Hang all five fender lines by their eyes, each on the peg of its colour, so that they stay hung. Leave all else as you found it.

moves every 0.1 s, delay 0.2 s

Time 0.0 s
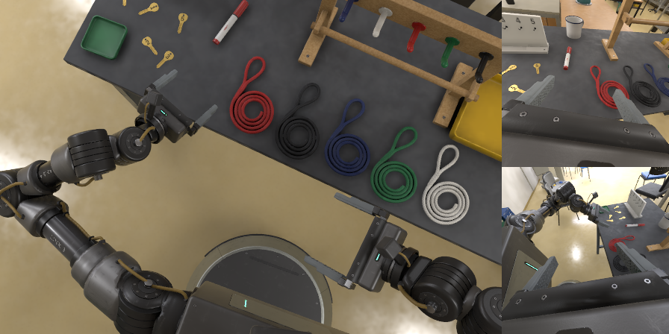C583 R530720250425551542544491589110e638712225 L468777327555549567574507434110e375768270

hold
R500499500 L500499500
R500496500e500496500 L500495500e500496500
R500491500e500491500 L500491500e500491500
R500486499e500486500 L500486500e500486500
R500483499e500483500 L500483500e500483500
R500479500e500479500 L500479500e500479500
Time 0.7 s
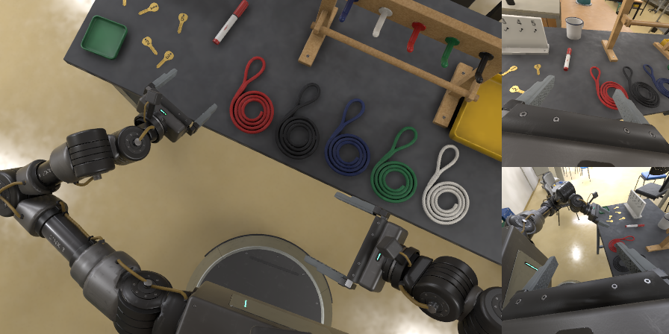C583 R530718250425551542544491589110e638710225 L468775328555549567575507434110e375766270

R500475500e500476500 L500475499e500476501
R500472500e499474499 L500472499e501474503
R500474499e499476499 L500474500e501476502
R500478500e500479500 L500478500e501479501
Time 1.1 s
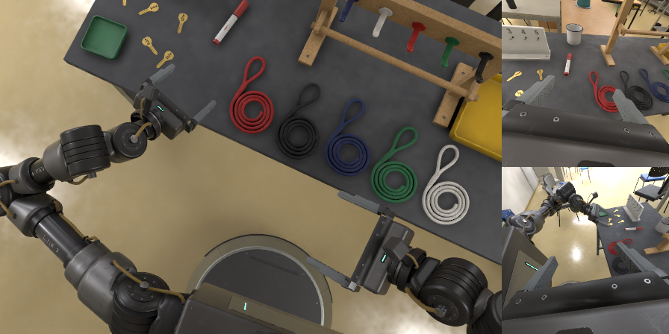C583 R530710250425551542544491589110e638701225 L468766328555549567575507434110e375758270

R500480500e500480500 L500480500e500479500
R500480500e500480500 L501480500e500480500
R500481499e500480500 L500481500e500480499
R500480499e500480500 L500480499e500480500
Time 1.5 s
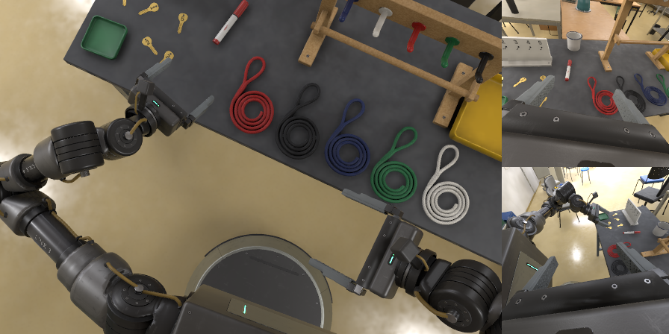C583 R530700250425551542544491589110e637692225 L468757328555549567575507434110e376749271

R500479500e500480500 L500479499e500480500
R500479500e500479500 L500479500e500480500
R500480500e500480500 L500480500e500480499
R500480500e500480500 L500480500e500479500
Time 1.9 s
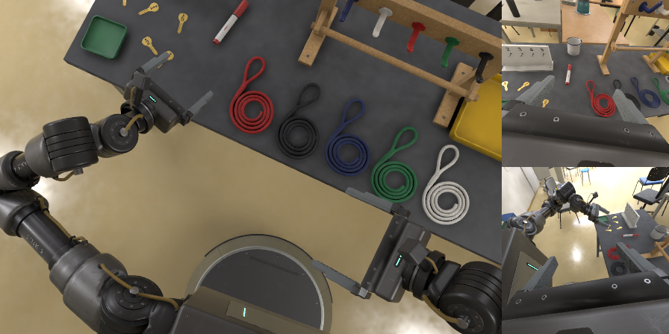C583 R530691249425550542544491589110e637684225 L468748327555549567575507434110e376740271

R500480500e500481500 L500480500e500480500
R500480500e500480500 L500480500e500480500
R500480500e500480500 L500480500e500480500
R500480500e500480500 L500480500e500480500
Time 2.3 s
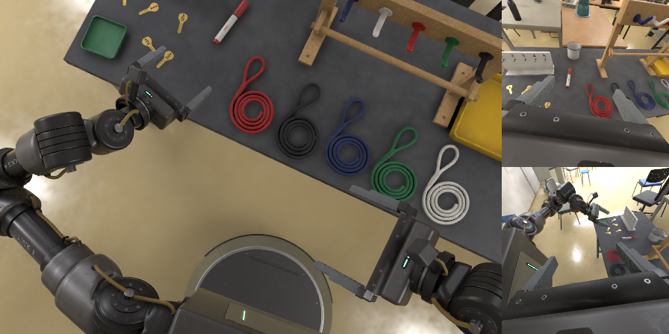C583 R530683250425551542544491589110e637675225 L468740327555549567575507434110e376732271

R500480500e500480500 L500480500e500481500
R500480500e500480500 L500480500e500480500
R500481499e500481500 L500481499e500481500
R501482499e500482500 L500481500e500481500
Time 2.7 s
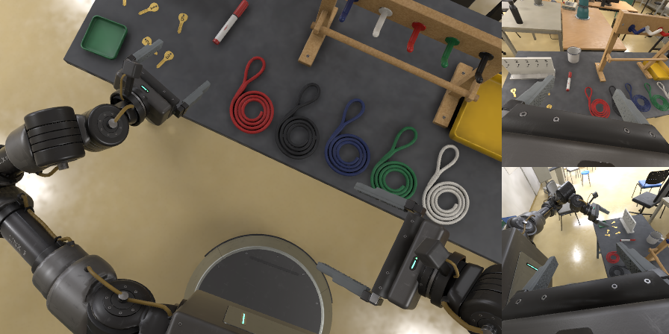C583 R530675250425551542544491589110e637667225 L467731328555549567575507434110e376724271

R501482500e501481500 L501482500e500481499
R500480500e500479500 L501480500e500479499
R500478500e500478500 L500478499e500478500
R500477500e499478500 L500476500e500478501
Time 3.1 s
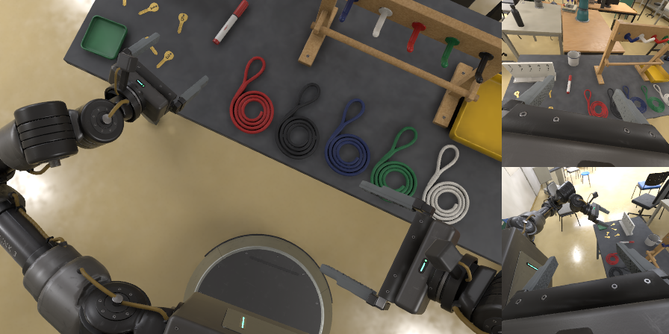C583 R530667250425551542544491589110e638659225 L468724328555549567575507434110e376716271

R500478500e500479500 L500478500e500479500
R500479499e500479500 L500480500e500480500
R500480500e500479500 L500480500e500480499
R500481500e500480501 L500480500e500480499
